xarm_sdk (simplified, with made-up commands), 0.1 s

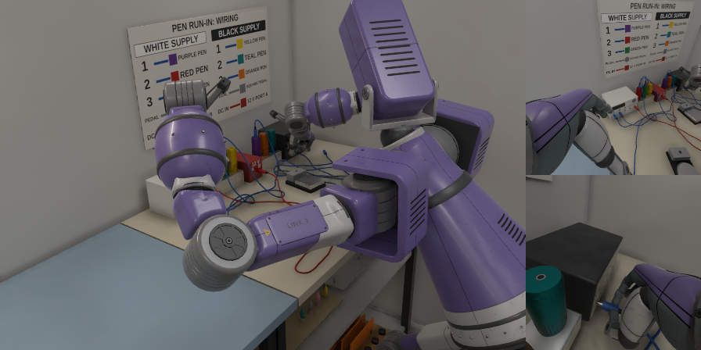R 657 -391 827, 32 0 -95, -1 -100 0, 1, tips 17 35 106, 19 57 108, 6 45 63, -10 43 56. L 450 232 1077, -8 -49 -87, -99 17 0, 96, tips 15 12 123, 21 -106 124, 4 -106 125, -13 -107 122. Base. Camera -272 939 1456, 58 -71 -40, -79 -61 -5
right.set_servo_cartesian([657.0, -391.0, 827.3, -179.7, -18.6, -0.6])
right.set_gripper_position(12)
right.move_thumb(16.9, 34.7, 106.4)
right.move_index(18.8, 57.2, 108.1)
right.move_middle(6.5, 44.8, 63.5)
right.move_ring(-9.8, 42.9, 56.2)
left.set_servo_cartesian([450.4, 231.9, 1077.2, -179.9, -29.8, -100.0])
left.set_gripper_position(850)
left.move_thumb(15.1, 12.0, 123.1)
left.move_index(21.1, -105.7, 124.2)
left.move_middle(4.0, -106.2, 125.3)
left.move_ring(-12.5, -106.9, 121.5)
base.move(0.0, 0.0, 0.0)

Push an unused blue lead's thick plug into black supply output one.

right.set_servo_cartesian([666.0, -390.3, 827.3, -179.7, -18.8, -0.6])
right.set_gripper_position(5)
right.move_thumb(19.8, 55.2, 93.6)
right.move_index(22.7, 37.2, 93.1)
right.move_middle(6.4, 44.8, 63.4)
left.set_servo_cartesian([451.4, 231.8, 1076.8, -180.0, -29.8, -99.9])
base.move(0.1, 0.0, 0.0)
